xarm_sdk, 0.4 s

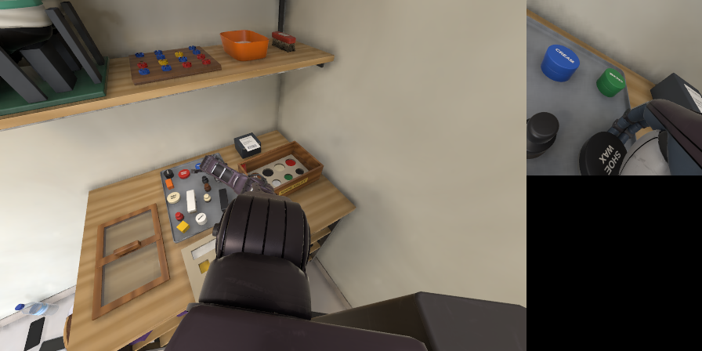R 346 -626 23, 0 0 -100, 10 -99 0, 49, tips 13 8 105, 20 70 106, 5 70 105, -8 33 52, -18 33 47. Base. Head -83 49. Camera 59 -82 684, 8 -65 -75, -99 -12 0
arm.set_servo_cartesian([345.7, -626.4, 23.4, -179.9, 0.0, 6.0])
arm.set_gripper_position(516)
arm.move_thumb(12.6, 8.3, 104.7)
arm.move_index(20.2, 69.7, 105.7)
arm.move_middle(5.0, 69.9, 105.4)
arm.move_ring(-8.1, 33.5, 52.1)
arm.move_little(-17.7, 33.1, 47.1)
base.move(0.0, 0.0, 0.0)
head.move(-83.0, 48.7)

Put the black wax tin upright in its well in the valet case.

arm.set_servo_cartesian([344.3, -626.8, 35.5, -179.9, 0.0, 6.0])
arm.set_gripper_position(359)
arm.move_thumb(13.5, 21.7, 103.7)
arm.move_index(19.7, 62.0, 105.0)
arm.move_middle(5.1, 63.6, 104.4)
arm.move_ring(-8.1, 33.4, 49.2)
arm.move_little(-16.8, 34.2, 44.3)
base.move(0.1, 0.1, 0.0)
